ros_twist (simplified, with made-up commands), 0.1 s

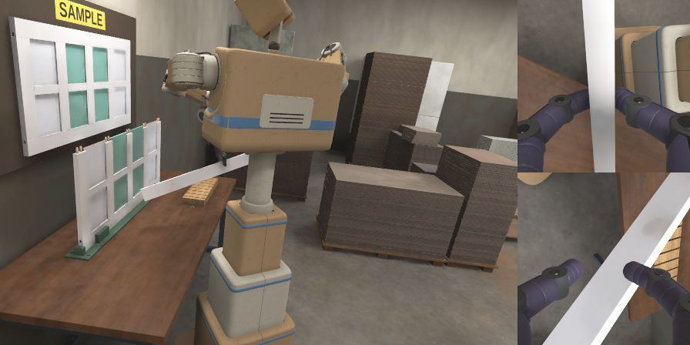R 296 -207 1126, 23 27 -94, 63 69 35, 32, tips 0 -25 146, 0 24 147. L 367 -4 1016, -22 -32 -92, -97 7 21, 11, tips 0 13 145, 0 -14 146. Base. Camera -992 567 1453, 83 -47 -30, -46 -88 11

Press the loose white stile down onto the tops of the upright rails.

right_twist: {linear: {x: -0.033, y: -0.165, z: 0.049}, angular: {x: -0.65, y: 0.61, z: -0.07}}
right_gripper: {position: 0.032}
right_thumb: {thumb_x: 0.000, thumb_y: 0.000, thumb_z: 0.000}
right_index: {index_x: 0.000, index_y: 0.000, index_z: 0.000}
left_twist: {linear: {x: 0.000, y: 0.000, z: 0.000}, angular: {x: 0.00, y: 0.00, z: 0.00}}
left_gripper: {position: 0.000}
left_thumb: {thumb_x: 0.000, thumb_y: 0.000, thumb_z: 0.000}
left_index: {index_x: 0.000, index_y: 0.000, index_z: 0.000}
cmd_vel: {linear: {x: 0.000, y: 0.000}, angular: {z: 0.00}}
